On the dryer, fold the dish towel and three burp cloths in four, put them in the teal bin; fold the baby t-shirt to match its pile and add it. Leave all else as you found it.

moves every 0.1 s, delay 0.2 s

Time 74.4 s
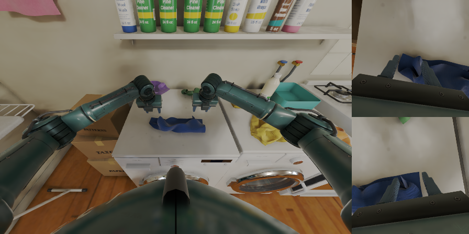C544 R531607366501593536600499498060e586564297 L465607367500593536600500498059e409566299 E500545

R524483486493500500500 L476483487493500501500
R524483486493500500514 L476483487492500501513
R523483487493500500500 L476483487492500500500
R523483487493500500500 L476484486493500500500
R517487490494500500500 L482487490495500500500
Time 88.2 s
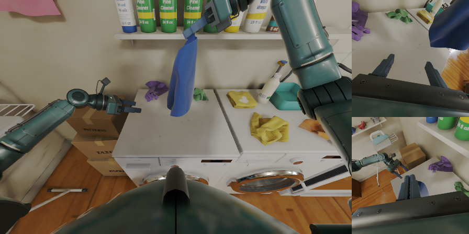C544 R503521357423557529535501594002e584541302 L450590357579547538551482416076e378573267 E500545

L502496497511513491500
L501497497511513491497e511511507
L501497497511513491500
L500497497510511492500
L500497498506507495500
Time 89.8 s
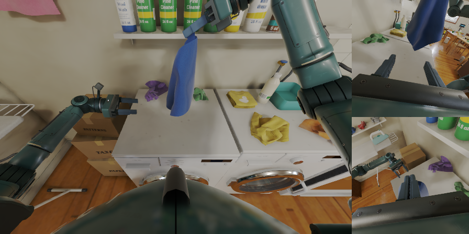C544 R503520357423557529535501594002e584540302 L451587354597517516516500401070e387582271 E500545

R500488499501500499500 L522500488501483499500
R500489500 L522501489501484499500
R499488500 L521501489500484499496
R500488500 L521502489500483499500e486487489
R500489499 L519501489500484499500e482474500
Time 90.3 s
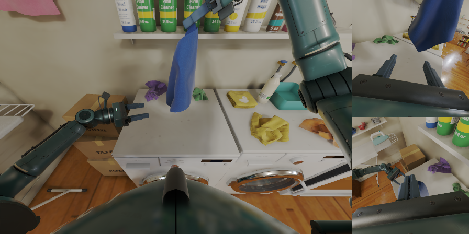C544 R503514357424557529535500594002e582536303 L463588348588516545545500411062e381585257 E500545

R500494499 L512499492501490499500e484470508
R500498500 Le488475510
L500500500e493481509
Le495486507
Le497489506
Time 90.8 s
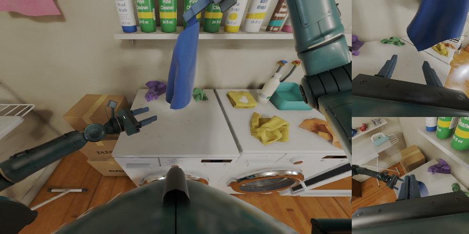C544 R503510357424557529536500593002e581533303 L469588344578515560561501421062e374574258 E500545

R500500500 Le498492504
Le499494503
Le499496502
Le499497502
Le499497502
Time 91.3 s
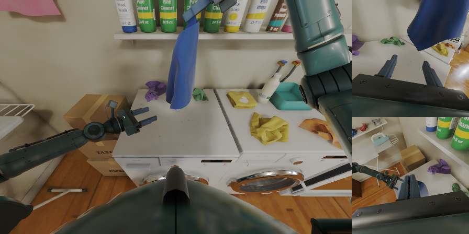C544 R503511357423557529535500593002e581533303 L469589344578515560561501421062e372569260 E500545

R500498500 L503500499500499499497
R500494500 L510500495500493499500e500492508
R500491500 L518500491500487499500
L521501494500483500500
L523502499501482500500
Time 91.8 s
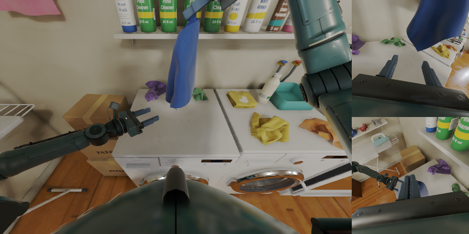C544 R503509357424557529535500593002e581533304 L472588343574514565566500425059e372567262 E500545

R500500500 L523502501501482500500
L523501501501482499500
L523501501501482499500
L523501501501482500500e543536518
L522501501501482500500
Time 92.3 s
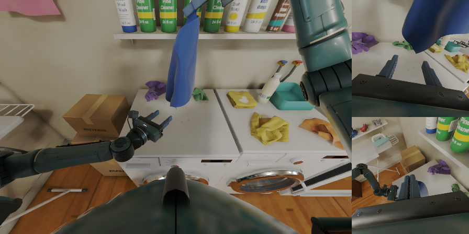C544 R503508357424557529536500593002e580531304 L484589342550512586586500449059e383572275 E500545

L519501501501483499500
L512500500501489499500
L504500500500496500500
hold
hold
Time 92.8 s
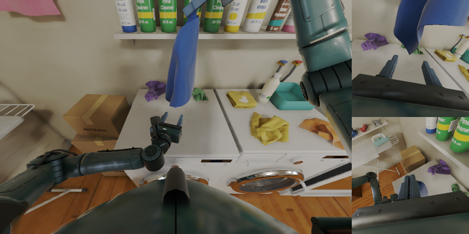C544 R503508357423557529536500593002e580531304 L494590342527510596596500473059e404588282 E500545

hold
hold
hold
hold
L501500507500500500496
L503499514500500500491
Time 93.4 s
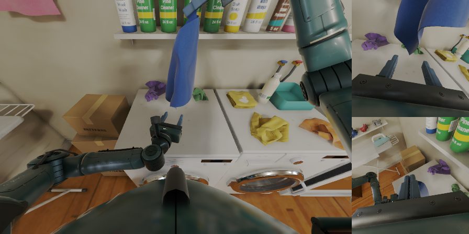C544 R503508357424557529535500593002e580531304 L494590342527511596596500473059e404588282 E500545

L505498518
L505499518500500500495
L505499518
L504499517500501500495
L504499517
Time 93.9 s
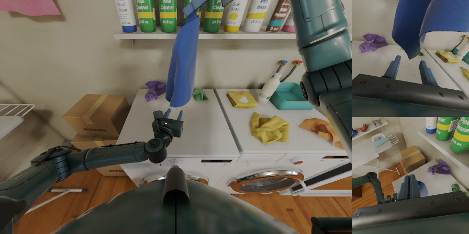C544 R503508357424557529536500593002e580531304 L495589348527511596596500473046e407587285 E500545

L504499516500500500500
L503499510
hold
L500500500
L500500500500500500460
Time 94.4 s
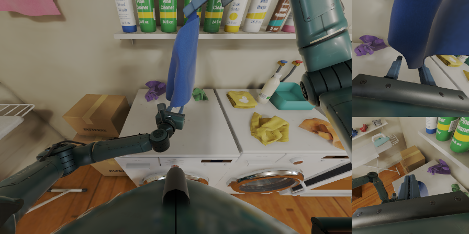C544 R503508357424557529536500593002e580531304 L498589357527510596596500473040e409585288 E500545

hold
hold
hold
hold
hold
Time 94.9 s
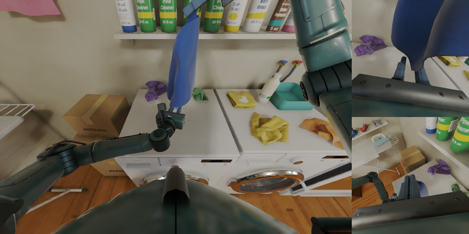C544 R503508357424557529535500593002e580531304 L498589357527510596596500473017e410585288 E500545

hold
hold
hold
hold
hold
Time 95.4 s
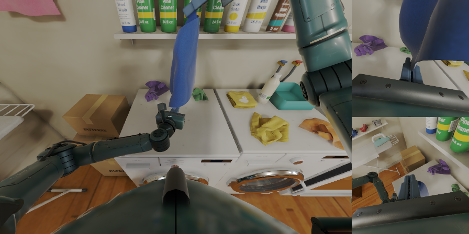C544 R503508357424557529535500593002e580531304 L498589357527510596596500473002e410585288 E500545

hold
hold
hold
hold
hold
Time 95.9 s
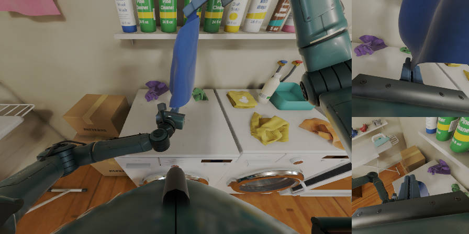C544 R503508357424557529535500593002e580531304 L498589357527510596596500473002e409585288 E500545

hold
hold
hold
hold
hold
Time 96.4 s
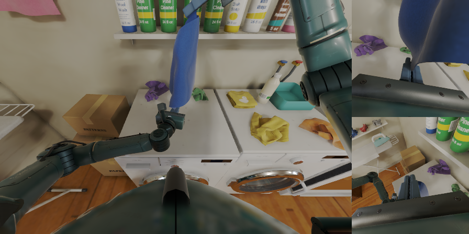C544 R503508357424557529535500593002e580531304 L498589357527510596596500473002e409585288 E500545

hold
hold
hold
hold
hold
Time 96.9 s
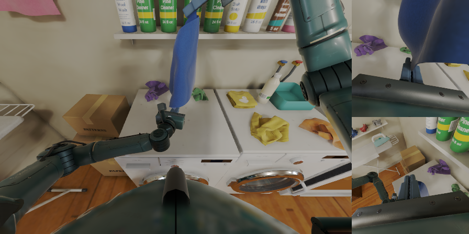C544 R503508357424557529536500593002e580531304 L498589357527510596596500473002e409585288 E500545

hold
hold
hold
hold
hold
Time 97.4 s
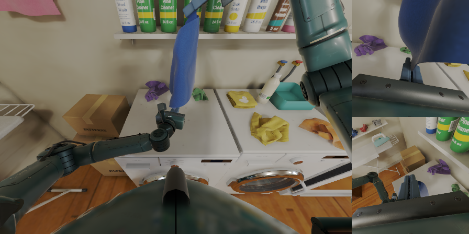C544 R503508357424557529536500593002e580531304 L498589357527510596596500473002e409585288 E500545

hold
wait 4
R499499500500502500500
R499497501501507500500 L500501500
R498496501501510500500 L499502500
R498496500501511501500 L500503500
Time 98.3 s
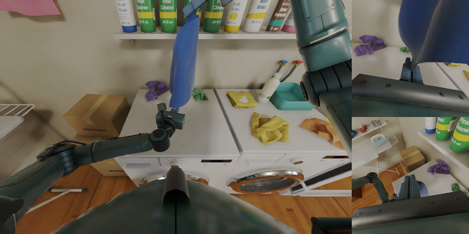C544 R503508357424557531538500593002e580531304 L498589357527510596596500473002e409585288 E500545

R498496500500511501500
R498496500500511501500 L500502500
R498496500501511501500 L500502500
R499496501501511500500 L500503500
R499495501500511500500 L500502500
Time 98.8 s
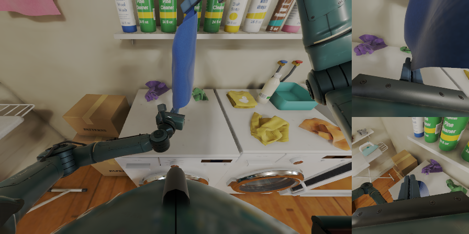C544 R502505357432556547556499583002e582530303 L497590357527511596596500473002e409585288 E500545

R498495500500511501500 L500502499
R498496500501511501500 L500502500
R499496500501511501500 L500502500
R499496500500511500500 L500502500
R499496500500511500500 L500503500
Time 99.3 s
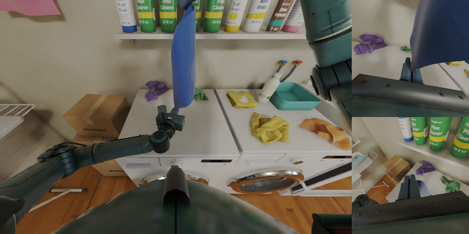C544 R501503357442554560571498570002e582527302 L498591357527510596596500473002e410586287 E500545

R499496500501511501500 L500503500
R499496500501511501500 L500502500
R499496500500511500500e495488499 L500502500
R499495499500511500500e494487499 L500503500
R500496500501511501500e494489499 L500503500
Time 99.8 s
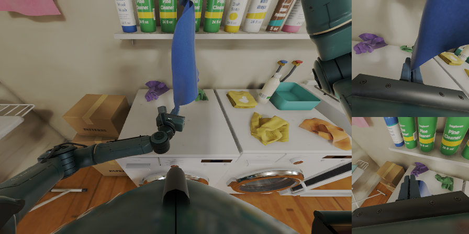C544 R501501357455553572584498554002e580522302 L498592357527510596596500473002e410586287 E500545

R499496500501511501500 L500503500
R499496500500511501500
R499495499500511500500 L500502500
R500495499501511500500 L500503500
R500495499501511501500 L500503499
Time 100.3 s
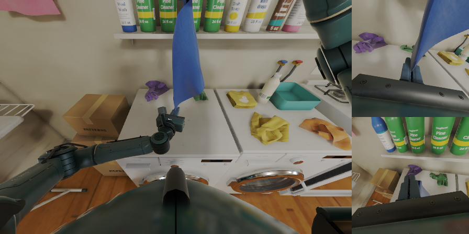C544 R500499357470552580593499536002e576516302 L497593357527510596596500473002e410587287 E500545

R500496499500511501500 L500503499
R499495499500511501500 L500503500
R499495499501511500500 L500503500
R500495499501511500500 L500503500
R500495499501511501500 L500503500
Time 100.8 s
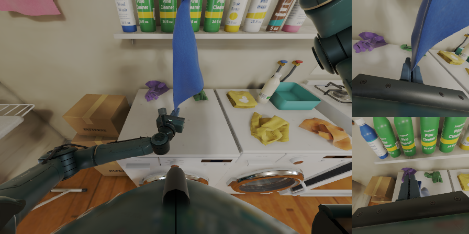C544 R500496357486551585599499517002e570511302 L497594357527510596596500473002e410587286 E500545

R500495499501511501500 L500503500
R500496499500509501500 L500503500
hold
R500500500500499500500 L500500500
hold
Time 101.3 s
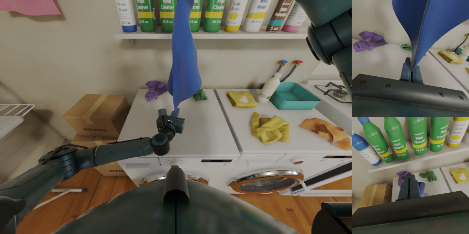C544 R500494356501550586600500499002e564507302 L498595357527510596596500473002e410587286 E500545

R500499500500498500500
hold
hold
hold
hold
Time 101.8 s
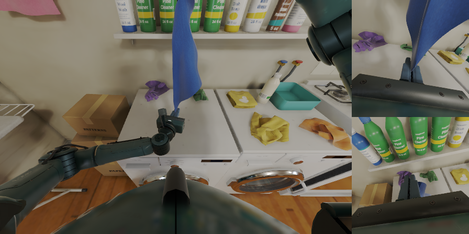C544 R500495356499550586600500502002e564507302 L498595357527510596596500472002e410587286 E500545

hold
hold
hold
hold
hold
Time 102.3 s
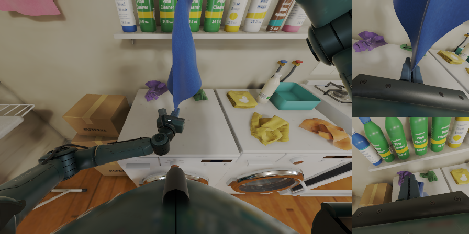C544 R500495357499550586600500502002e564507302 L498595357527510596596500472002e410587286 E500545

hold
hold
hold
hold
hold
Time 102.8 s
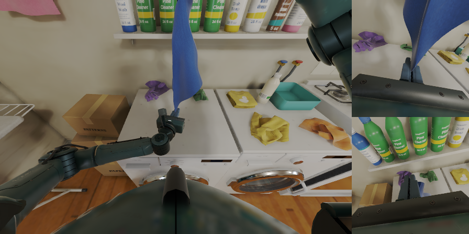C544 R500495357499550586600500502002e564507302 L498595357527510596596500472002e410587286 E500545

hold
hold
hold
hold
hold
